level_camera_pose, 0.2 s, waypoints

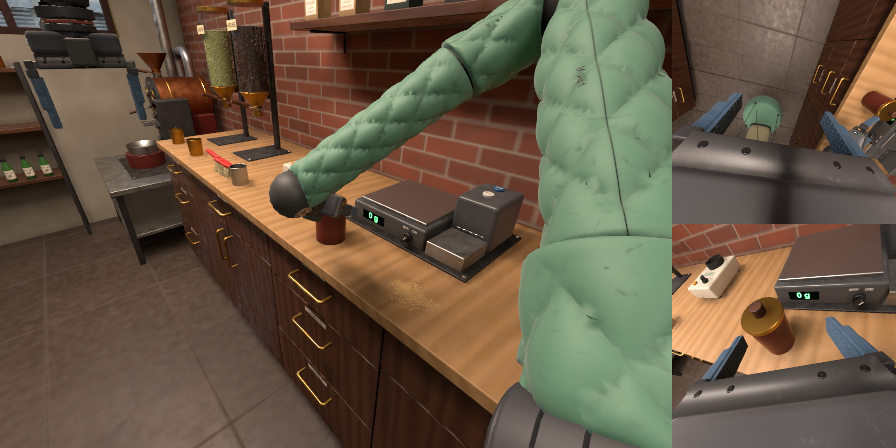R -8 329 700, 34 48 81, 90 9 -43, 110. L -400 94 550, 0 100 0, 77 0 64, 110. Camera 1387, 0 48 88, 100 0 0
R498582425534548581590509457110 L400524387500600500577500564110

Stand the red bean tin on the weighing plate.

R490584428530550581593502465110 L400523388500600500577500564110
